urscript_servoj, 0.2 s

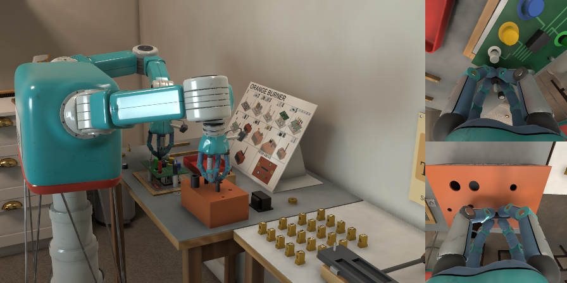R joints 90 78 -87 130 -85 75 19, 357 -270 110, 1 0 -100, -63 -77 0, 10, tips 0 -11 121, 13 0 122, 0 12 122, -13 0 122. L joints 91 40 -84 122 -88 81 3, 316 92 74, -5 5 -100, -13 -99 -4, 7, tips 0 7 122, 7 0 121, 0 -13 122, -12 0 122. Torso joints 391. Base. Camera -177 -1521 638, 37 88 -30, 92 -39 0
servoj([1.5622, 1.3557, -1.5154, 2.2773, -1.4880, 1.3119, 0.3383]) # right
rq_move(234) # right
set_thumb([0.000, -0.011, 0.121]) # right
set_index([0.013, 0.000, 0.122]) # right
set_middle([0.000, 0.012, 0.122]) # right
set_ring([-0.013, 0.000, 0.122]) # right
servoj([1.5812, 0.6926, -1.4716, 2.1358, -1.5420, 1.4052, 0.0438]) # left
rq_move(241) # left
set_thumb([0.000, 0.007, 0.122]) # left
set_index([0.007, 0.000, 0.121]) # left
set_middle([0.000, -0.013, 0.122]) # left
set_ring([-0.012, 0.000, 0.122]) # left
set_torso([0.391])
set_base([0.000, 0.000, 0.0000])

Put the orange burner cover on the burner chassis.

servoj([1.6065, 1.3732, -1.4989, 2.2771, -1.4343, 1.3396, 0.3248]) # right
rq_move(255) # right
set_thumb([0.000, 0.011, 0.105]) # right
set_index([-0.020, 0.000, 0.094]) # right
set_middle([0.000, -0.022, 0.094]) # right
set_ring([0.020, 0.000, 0.095]) # right
servoj([1.5830, 0.6921, -1.4699, 2.1382, -1.5399, 1.4059, 0.0470]) # left
rq_move(248) # left
set_thumb([0.000, 0.009, 0.122]) # left
set_index([0.008, 0.000, 0.122]) # left
